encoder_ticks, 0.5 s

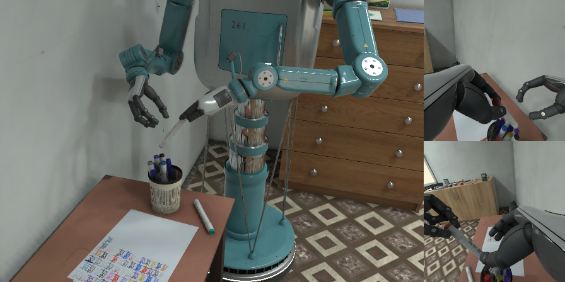R joints -6 13 8 124 46 -61 32, 430 -189 285, 20 76 -62, 97 -26 -1, 35, tips 15 22 124, 21 72 125, 4 73 125. L joints 54 23 -73 99 41 -36 79, 453 -104 316, -20 -75 -63, -97 26 0, 4, tips 15 -32 124, 16 -58 126, 6 -45 63. Torso joints 364. Camera 1472 217 826, -85 -21 -48, -26 97 4
1976,2193,2145,3454,2572,1353,2411,35,15,22,124,21,72,125,4,73,125,2663,2306,1218,3180,2509,1642,2944,4,15,-32,124,16,-58,126,6,-45,63,364

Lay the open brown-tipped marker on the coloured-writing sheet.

1967,2185,2070,3396,2551,1459,2417,26,15,28,123,21,66,125,4,70,125,2664,2306,1218,3181,2509,1641,2945,0,16,-41,122,18,-48,122,6,-45,63,364
